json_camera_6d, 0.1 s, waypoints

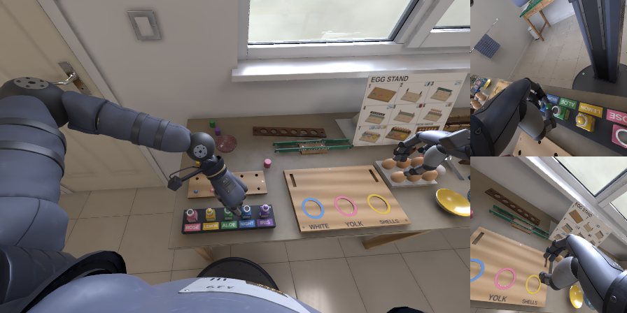R 436 20 441, 0 61 79, 16 -78 60, 29, tips 15 25 124, 23 69 125, 6 69 125, -10 40 66, -22 39 59. L -18 159 532, 0 61 79, -75 -53 40, 3, tips 17 -34 106, 18 -58 108, 6 -45 63, -10 -42 56, -22 -42 51. Base. Head 9 53. Camera 1396, 0 -61 -79
{"right": {"position": [0.436, 0.020, 0.441], "rotation": [-0.988, -0.125, 0.092, 0.155, -0.784, 0.601], "gripper": 0.029, "thumb": [0.015, 0.025, 0.124], "index": [0.023, 0.069, 0.125], "middle": [0.006, 0.069, 0.125], "ring": [-0.010, 0.040, 0.066], "little": [-0.022, 0.039, 0.059]}, "left": {"position": [-0.018, 0.159, 0.532], "rotation": [-0.665, 0.592, -0.456, -0.747, -0.529, 0.402], "gripper": 0.003, "thumb": [0.017, -0.034, 0.106], "index": [0.018, -0.058, 0.108], "middle": [0.006, -0.045, 0.063], "ring": [-0.010, -0.042, 0.056], "little": [-0.022, -0.042, 0.051]}, "base": [0.000, 0.000, 0.000], "head": [0.155, 0.918]}

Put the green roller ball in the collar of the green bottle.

{"right": {"position": [0.436, 0.020, 0.440], "rotation": [-0.988, -0.125, 0.092, 0.155, -0.784, 0.601], "gripper": 0.029, "thumb": [0.015, 0.025, 0.124], "index": [0.023, 0.069, 0.125], "middle": [0.006, 0.068, 0.125], "ring": [-0.010, 0.040, 0.066], "little": [-0.021, 0.039, 0.059]}, "left": {"position": [-0.018, 0.166, 0.544], "rotation": [-0.659, 0.598, -0.456, -0.752, -0.523, 0.402], "gripper": 0.000, "thumb": [0.018, -0.039, 0.103], "index": [0.019, -0.052, 0.105], "middle": [0.006, -0.045, 0.063], "ring": [-0.010, -0.041, 0.057], "little": [-0.021, -0.041, 0.053]}, "base": [0.000, 0.000, 0.000], "head": [0.149, 0.915]}
